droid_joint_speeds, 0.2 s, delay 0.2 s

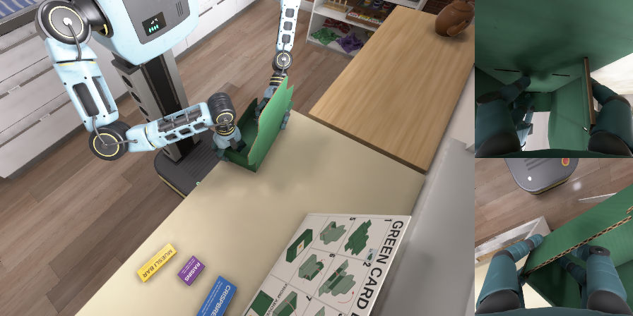R joints 27 24 -52 104 39 -99 -14, 393 -83 763, 0 5 -100, 37 93 4, 16, tips 20 -23 130, 19 9 125, -19 14 128, -19 -24 130. L joints 76 54 -124 105 -17 3 -10, 436 100 769, 31 -71 -63, 92 40 1, 75, tips 19 49 131, 19 -42 130, -19 -42 131, -19 45 131. Torso joints 682. Base. Camera 718 -396 1443, -36 39 -85, 78 62 -5

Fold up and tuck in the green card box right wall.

[-0.06, 0.17, 0.13, 0.12, 0.12, 0.02, -0.07, 0.89, -0.001, 0.005, 0.001, 0.000, 0.000, 0.000, 0.000, 0.000, 0.000, 0.000, 0.005, 0.000, 0.01, 0.00, -0.01, 0.01, 0.00, -0.01, 0.00, 0.35, 0.000, 0.000, 0.000, 0.000, 0.000, 0.000, 0.000, 0.000, 0.000, 0.000, 0.000, 0.000, 0.000, 0.000, 0.000, 0.00]
